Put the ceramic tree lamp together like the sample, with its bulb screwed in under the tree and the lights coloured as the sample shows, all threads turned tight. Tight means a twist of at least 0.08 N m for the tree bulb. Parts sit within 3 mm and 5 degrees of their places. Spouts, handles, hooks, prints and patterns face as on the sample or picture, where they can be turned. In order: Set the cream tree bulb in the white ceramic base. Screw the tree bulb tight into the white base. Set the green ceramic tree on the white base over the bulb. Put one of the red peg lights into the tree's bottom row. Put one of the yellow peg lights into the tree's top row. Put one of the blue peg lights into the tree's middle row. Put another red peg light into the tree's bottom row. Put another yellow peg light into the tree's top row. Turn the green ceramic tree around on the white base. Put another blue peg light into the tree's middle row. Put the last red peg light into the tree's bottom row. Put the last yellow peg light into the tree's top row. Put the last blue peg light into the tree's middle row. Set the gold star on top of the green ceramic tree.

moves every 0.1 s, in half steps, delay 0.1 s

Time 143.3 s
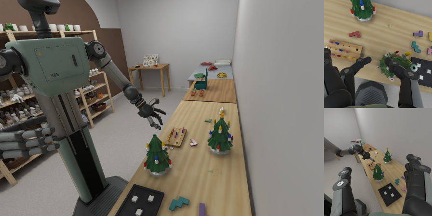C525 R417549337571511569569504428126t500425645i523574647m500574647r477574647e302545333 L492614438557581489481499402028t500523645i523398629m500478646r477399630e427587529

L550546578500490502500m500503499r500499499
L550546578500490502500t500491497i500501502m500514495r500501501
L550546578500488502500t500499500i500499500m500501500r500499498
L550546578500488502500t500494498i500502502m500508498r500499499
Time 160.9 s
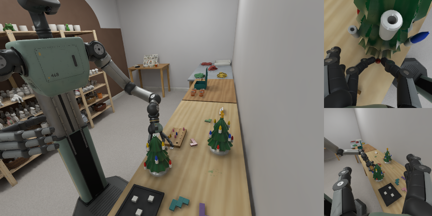C525 R417549337572511569569504428126t500425645i523574647m500574647r477574647e302545333 L482650433505585447400500490012t500516645i523411640m500486647r477412640e432584531

Lt500504500i500499499m500495500r500499499
Li500493495m500496500r500492495
Li500490493r500489493
Li500491493r500489492
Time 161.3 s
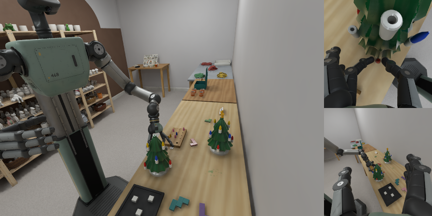C525 R417549337572511569569504428126t500425645i523574647m500574647r477574647e302545333 L482650433505585447400500490019t500519645i523408637m500482647r477408637e432584531

Li500493494r500493494
Li500495496r500495496
L498492509i500497498
L497482521i500498499
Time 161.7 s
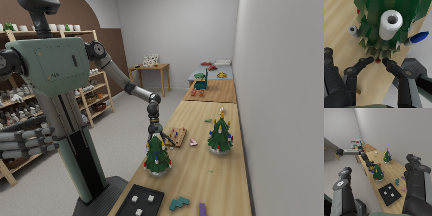C525 R417549337572511569569504428126t500425645i523574647m500574647r477574647e302545333 L482650433505585447400500490020t500520645i523399630m500482647r477398630e432584531

L499472539i500499499
L503466557500498500500
L516472574500494500500
L531492587500488500500
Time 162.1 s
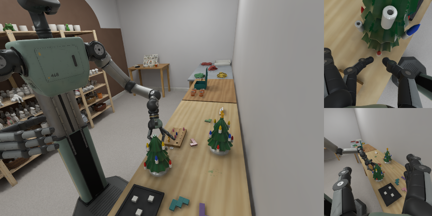C525 R417549337571511569569504428126t500425645i523574647m500574647r477574647e302545333 L482644442506585447401500489020t500520645i523398629m500482647r477397629e432581541

L543504592500484500500
L545508592500482500500
L547510594500482500500
L545510592500482500500
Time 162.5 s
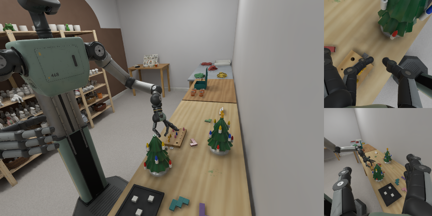C525 R417549337572511569569504428126t500425645i523574647m500574647r477574647e302545333 L492644462512585448403500477020t500520645i523398629m500482647r477397629e429577552

L542514587500484500500
L537524577500484500500
L525528554500488500500
L512530526
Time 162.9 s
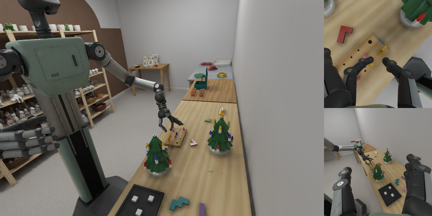C525 R417549337572512569569504428126t500425645i523574647m500574647r477574647e302545333 L501649479518585450406500465020t500520645i523398629m500482647r477397629e427574557

L504522507
hold
hold
L496500501
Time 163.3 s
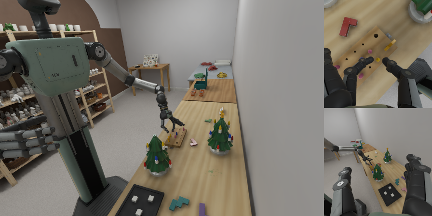C525 R417549337572512569569504428126t500425645i523574647m500574647r477574647e302545333 L502652481519585450407500465020t500520645i523398629m500482647r477397629e427575556

hold
L498506500
L500514498
L500522498
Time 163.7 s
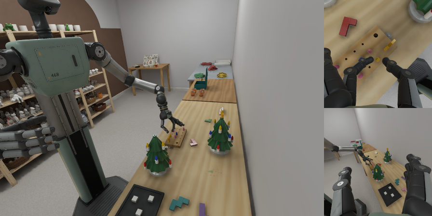C525 R417549337571512569569504428126t500425645i523574647m500574647r477574647e302545333 L502654481519585451407500464020t500520645i523398629m500482647r477397629e427575555

L498526500
L498526500
L498524500
L498518500t500495500m500505500
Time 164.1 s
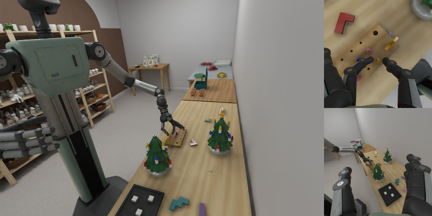C525 R417549337572512569569504428126t500425645i523574647m500574647r477574647e302545333 L502659480518585450406500465020t500520645i523398629m500482647r477397629e427577553

L500510502t500494500m500506500
L500504500t500494500m500506500
Lt500494499m500507499
Lt500498499m500503499
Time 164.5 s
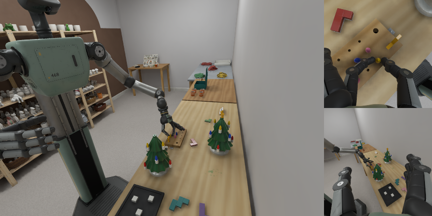C525 R417549337572512569569504428126t500425645i523574647m500574647r477574647e302545333 L502662480519585450407500465010t500515645i523398629m500487647r477397629e427577552

Lt500496498i500501502m500507497r500501501
L499492502t500493497i500504503m500512495r500504503
L499478502t500491496i500506505m500514493r500507506
L499460502i500506505m500514494r500506505
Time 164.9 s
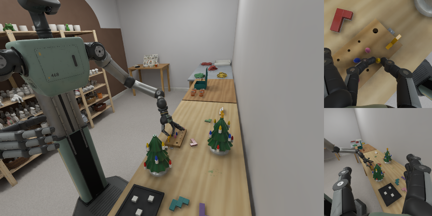C525 R417549337572512569569504428126t500425645i523574647m500574647r477574647e302545333 L502661480519585451407500465008t500514645i523400631m500488647r477400632e426577553

L498442500i500506505r500506505
L492426492500502500500i500506505r500506505
L485410473500506500500i500507505r500506504
L476410452500510500500i500507504e524482505
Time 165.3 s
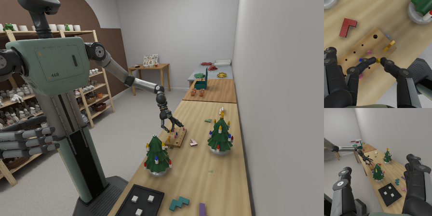C525 R417549337571511569569504428126t500425645i523574647m500574647r477574647e302545333 L501647479518585450406500465008t500514645i523407637m500488647r477407637e427574557

L470416435498514500500i500507504r500504502
L466432420498516500500i500507504r500505503
L468446409500518500500i500507504r500506503
L467452405500518500500i500507504r500506503
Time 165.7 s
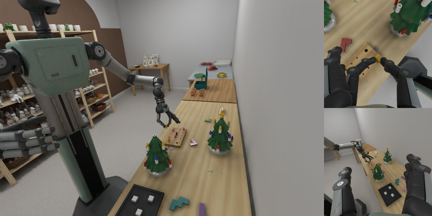C525 R417549337572512569569504428126t500425645i523574647m500574647r477574647e302545333 L494631463514585449403500475008t500514645i523415642m500488647r477413641e434573552

L463450406498516500500e552494450
L460448413498514500500i500503501r500505502e557478462
L459450424500512500500e555476462
L464460437500510500500e547476464
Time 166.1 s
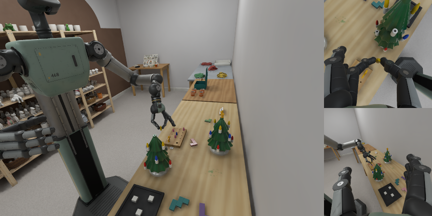C525 R417549337571511569569504428126t500425645i523574647m500574647r477574647e302545333 L487620443508585448401501486008t500514645i523421645m500488647r477420644e445570543

L476476450e535484467
L487488462499504502500
L492498469
L495500479
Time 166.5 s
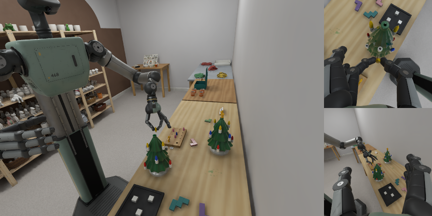C525 R417549337572511569569504428126t500425645i523574647m500574647r477574647e302545333 L482616433505585447400500490008t500514645i523422645m500488647r477421644e450569536

L498500492
L498500500
hold
hold
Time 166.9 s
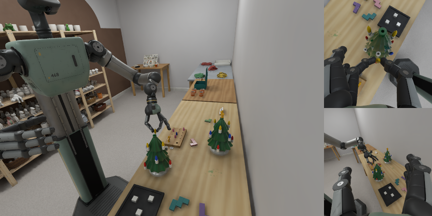C525 R417549337572511569569504428126t500425645i523574647m500574647r477574647e302545333 L482616431505585447400500490008t500514645i523422645m500488647r477421644e450569535

L500500490
L501502477
L501504477
L500504484
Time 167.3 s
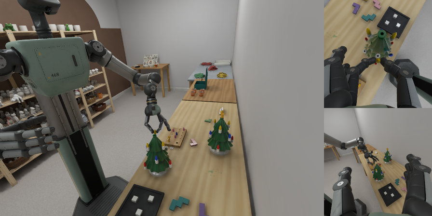C525 R417549337572512569569504428126t500425645i523574647m500574647r477574647e302545333 L482617427505585447400500491008t500514645i523422645m500488647r477421644e451570531

L498504492
L500506500
L499508502
L499508502
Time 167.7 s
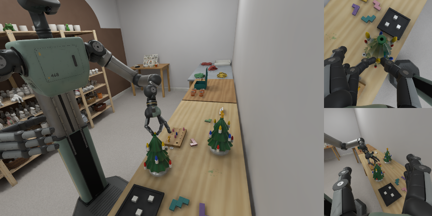C525 R417549337572511569569504428126t500425645i523574647m500574647r477574647e302545333 L482618425505585447400500491008t500514645i523422645m500488647r477421644e451571530

L500508502
L500510502
L499510502
L499508502
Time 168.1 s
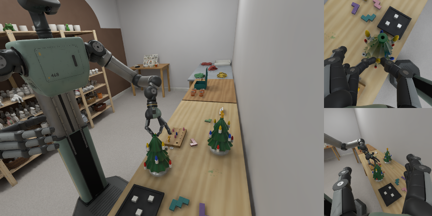C525 R417549337572511569569504428126t500425645i523574647m500574647r477574647e302545333 L482621425505585447400500491008t500514645i523422645m500488647r477421644e450571530

L499504502
hold
hold
hold
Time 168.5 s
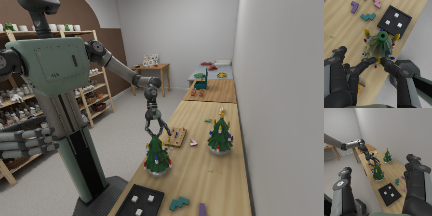C525 R417549337572511569569504428126t500425645i523574647m500574647r477574647e302545333 L482622425505585447400500491008t500514645i523422645m500488647r477421644e450572530

Lt500496499m500507498
Lt500499500m500501500
Lt500501500m500499500
hold
Lt500501499m500500499
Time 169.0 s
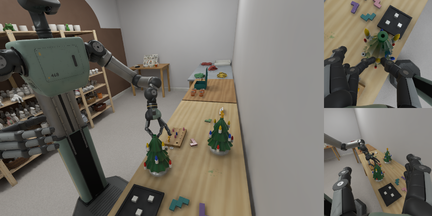C525 R417549337572511569569504428126t500425645i523574647m500574647r477574647e302545333 L482622425505585447400500491011t500515645i523422645m500486647r477421644e450572530

Lt500502499m500499499
Lt500505500m500496500
Lm500496500
Lt500503500i500492496r500492496
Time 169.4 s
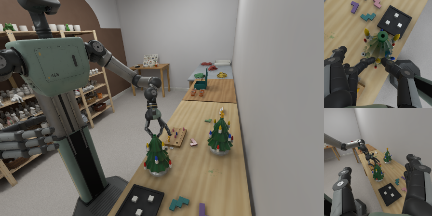C525 R417549337572511569569504428126t500425645i523574647m500574647r477574647e302545333 L482622425505585447400500491016t500518645i523422645m500484647r477421644e450572530

Lt500501500i500484491r500484491
L498492509i500484490r500484490
L497482521i500485490r500486490
L500476541i500490493r500490493
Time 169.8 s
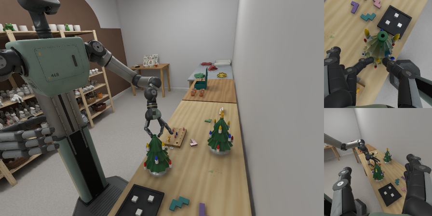C525 R417549337572511569569504428126t500425645i523574647m500574647r477574647e302545333 L482621426505585447400500490019t500519645i523407636m500482647r477407636e450571532

L506476560500502498500i500493495
L520492573500504498500r500496497
L536520580500506500500
L546540581498508500500i500499499
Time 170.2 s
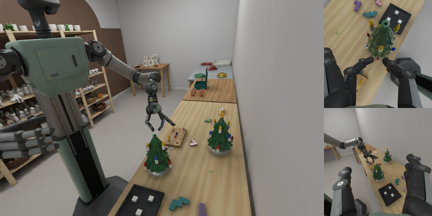C525 R417549337571511569569504428126t500425645i523574647m500574647r477574647e302545333 L485618439505585447400501492019t500519645i523398630m500482647r477398630e448566544

L550546580498510500500
L551550582500510500500
L548548579500508500500
L548548581500508500500
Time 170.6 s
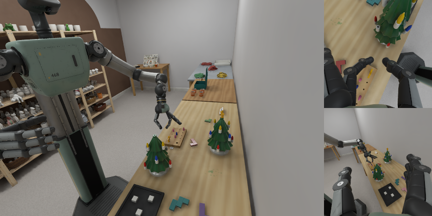C525 R417549337572512569569504428126t500425645i523574647m500574647r477574647e302545333 L496629456500584446400500499020t500519645i523398629m500482647r477397629e447563551

L548548581500508498500
L547548577500508498500
L547548577500508500500
L545550574500508500500
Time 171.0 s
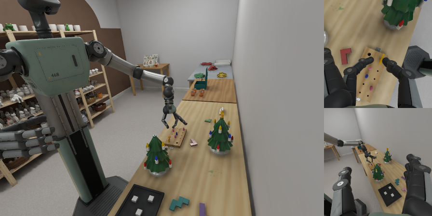C525 R417549337572512569569504428126t500425645i523574647m500574647r477574647e302545333 L507639474497584446400500506020t500519645i523398629m500482647r477397629e449560550

L537554561500506498500
L525550543501504498500
L512540524502502500500
L502526510
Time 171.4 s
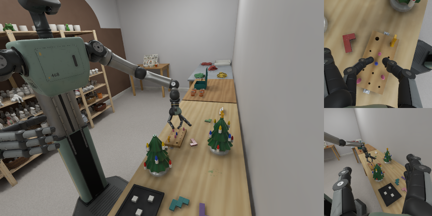C525 R417549337572512569569504428126t500425645i523574647m500574647r477574647e302545333 L514650485495584445400500510020t500519645i523398629m500482647r477397629e453560544

hold
hold
hold
hold
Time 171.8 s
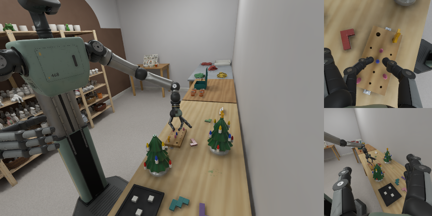C525 R417549337571512569569504428126t500425645i523574647m500574647r477574647e302545333 L514653486495584446401500510020t500519645i523398629m500482647r477397629e454561543

hold
hold
L498498499
hold
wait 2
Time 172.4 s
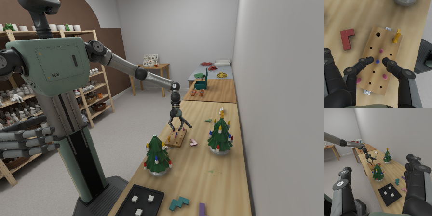C525 R417549337572512569569504428126t500425645i523574647m500574647r477574647e302545333 L514653485495584446400500510020t500519645i523398629m500482647r477397629e454561543

L497514503
L497528505
L499534504
L499530502t500499500m500502500
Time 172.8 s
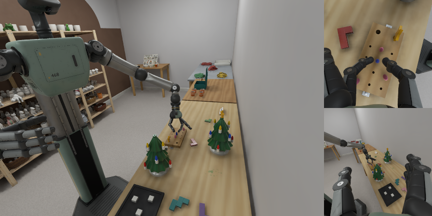C525 R417549337572512569569504428126t500425645i523574647m500574647r477574647e302545333 L514658486495584446400500510020t500519645i523398629m500482647r477397629e455562539

L496522501t500496500m500505500
L498512500m500505500
L498504500t500496500m500505500
Lt500496500m500505500
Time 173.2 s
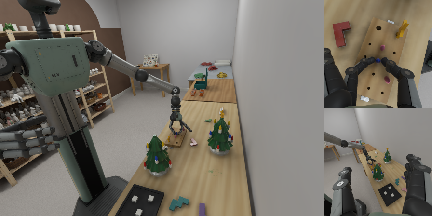C525 R417549337572512569569504428126t500425645i523574647m500574647r477574647e302545333 L514661486495584446400500510012t500516645i523398629m500487647r477397629e455563536

Lt500496500m500505500
L498496500t500498499m500505498
L499486502t500495498i500504503m500509496r500503502
L499472502t500492496i500506505m500513493r500507506
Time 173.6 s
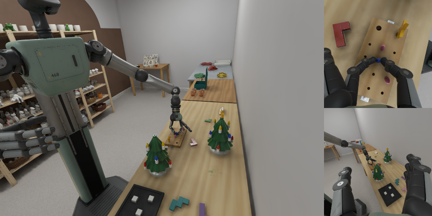C525 R417549337571512569569504428126t500425645i523574647m500574647r477574647e302545333 L514660486495584446400500510009t500515645i523399630m500489647r477398630e455563537

L497458503i500506505m500512494
L497446497500502500500t500491497i500506505m500513495r500506505
L493438479500508500500i500506505r500506505
L491434453498514500500i500507505m500513495r500507505
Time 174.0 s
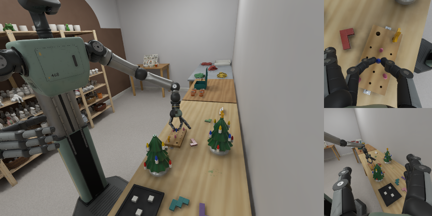C525 R417549337571512569569504428126t500425645i523574647m500574647r477574647e302545333 L514650484494584446401500512008t500514645i523406636m500489647r477405636e454560543

L488446427498522500500i500507504
L486460409500528500500e541482441
L484466401500532500500i500505503e549470431
L483466403500534500500i500507504e551462422
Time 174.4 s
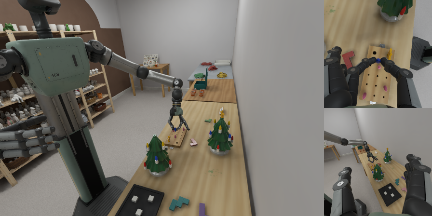C525 R417549337572512569569504428126t500425645i523574647m500574647r477574647e302545333 L511640466483584448405500531008t500514645i523413641m500489647r477414642e461556534

L481466404500534500500e549458412
L483468405500532500500e544454401
L483468403500532500500e538452386
L481468406500532500500e528450376
